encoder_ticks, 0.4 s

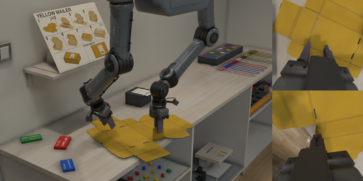R joints 2 21 -80 78 -10 -57 12, 110 -57 56, 0 0 -100, 98 -22 0, 6. L joints 0 -1 -3 54 -39 -45 -57, 327 71 62, 0 -47 -88, -100 0 0, 47. Torso joints 717. Base. Camera -1129 1363 969, 65 -67 -35, -72 -70 -1
2071,2291,1133,2941,1937,1398,2184,6,2044,2032,2015,2668,1601,1532,1404,47,717,0,0,2048

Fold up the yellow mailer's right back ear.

2147,2387,1035,2990,1879,1456,2031,0,2017,2031,2013,2710,1594,1520,1418,47,717,0,0,2048
